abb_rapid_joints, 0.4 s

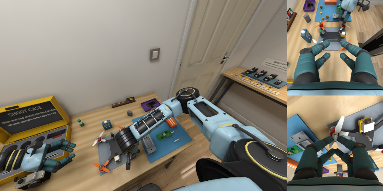R joints 74 28 -105 122 55 -85 33, 342 -59 875, 20 -8 -98, 39 92 1, 8, tips 18 -12 131, 19 12 131, -19 5 130, -19 -6 130. L joints 56 81 -73 113 131 -57 9, 394 193 989, -2 -79 -62, -100 2 0, 26, tips 19 21 131, 19 -21 131, -19 -21 131, -19 21 131. Torso joints 748. Base. Camera 129 -34 1455, 67 -32 -67, -42 -91 0
T_ROB_R: MoveAbsJ [74.5,28.0,-105.2,122.2,55.2,-85.1,32.7], vmax, fine, tool0;
T_ROB_R: g_MoveTo 8.4;
T_ROB_R: Set_thumb [18.5,-12.1,131.3];
T_ROB_R: Set_index [18.6,12.5,131.5];
T_ROB_R: Set_middle [-18.6,4.9,130.3];
T_ROB_R: Set_ring [-18.6,-6.4,130.4];
T_ROB_L: MoveAbsJ [55.8,80.8,-73.3,113.1,131.1,-56.7,9.1], vmax, fine, tool0;
T_ROB_L: g_MoveTo 25.6;
T_ROB_L: Set_thumb [18.6,20.9,131.2];
T_ROB_L: Set_index [18.6,-20.9,131.1];
T_ROB_L: Set_middle [-18.6,-21.1,131.4];
T_ROB_L: Set_ring [-18.6,21.1,131.1];
Set_torso [747.9];
Set_base [0.0,0.0,0.0];

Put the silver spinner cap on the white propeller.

T_ROB_R: MoveAbsJ [74.5,27.8,-105.1,122.1,55.4,-85.3,32.8], vmax, fine, tool0;
T_ROB_R: g_MoveTo 13.0;
T_ROB_R: Set_thumb [18.5,-15.5,131.2];
T_ROB_R: Set_index [18.6,15.8,131.5];
T_ROB_R: Set_middle [-18.6,8.3,130.4];
T_ROB_R: Set_ring [-18.6,-9.7,130.5];
T_ROB_L: g_MoveTo 25.5;
T_ROB_L: Set_thumb [18.6,21.0,131.3];
T_ROB_L: Set_index [18.6,-20.6,131.4];
T_ROB_L: Set_middle [-18.6,-21.7,131.2];
T_ROB_L: Set_ring [-18.6,21.6,131.5];
Set_base [-0.1,0.0,0.0];
